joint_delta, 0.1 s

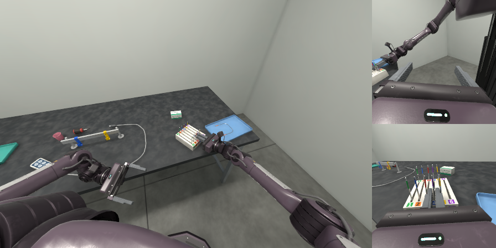R joints 50 12 -76 53 -7 27 -133, 632 140 58, 36 92 -14, 93 -36 0, 7. L joints -57 61 30 105 -73 64 159, 247 280 118, 12 -99 -7, -97 -11 -23, 110. Torso joints 714. Camera 132 32 630, 68 25 -68, 35 -94 0

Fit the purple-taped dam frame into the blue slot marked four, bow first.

R500500500501500499500502
